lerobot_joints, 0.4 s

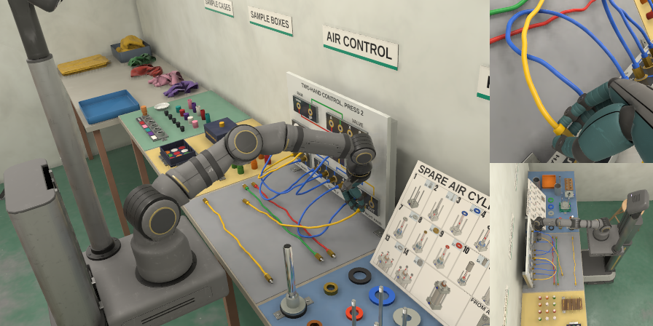R joints -11 68 -37 51 -124 -70 55, 623 -17 85, 21 -33 -92, -6 94 -35, 8, tips 13 29 104, 18 50 105, 4 51 104. Torso joints 581. Base. Camera -82 -921 881, 34 81 -48, 89 -44 -12
{"j1.pos": -10.6, "j2.pos": 67.5, "j3.pos": -36.8, "j4.pos": 50.8, "j5.pos": -123.8, "j6.pos": -70.3, "j7.pos": 55.4, "grip.pos": 10, "thumb_x.pos": 12.7, "thumb_y.pos": 29.3, "thumb_z.pos": 103.8, "index_x.pos": 18.2, "index_y.pos": 49.7, "index_z.pos": 104.7, "middle_x.pos": 4.1, "middle_y.pos": 50.6, "middle_z.pos": 104.4, "t1.pos": 580.6, "forward.pos": 0.0, "left.pos": 0.0, "turn_left.pos": 0.0}

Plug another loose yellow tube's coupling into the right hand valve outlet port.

{"j1.pos": -5.6, "j2.pos": 74.7, "j3.pos": -36.5, "j4.pos": 36.6, "j5.pos": -123.9, "j6.pos": -74.8, "j7.pos": 58.8, "grip.pos": 0, "thumb_x.pos": 14.4, "thumb_y.pos": 44.7, "thumb_z.pos": 97.9, "index_x.pos": 17.0, "index_y.pos": 39.7, "index_z.pos": 100.8, "middle_x.pos": 3.7, "middle_y.pos": 46.5, "middle_z.pos": 102.9, "t1.pos": 580.6, "forward.pos": 0.1, "left.pos": 0.0, "turn_left.pos": 0.0}
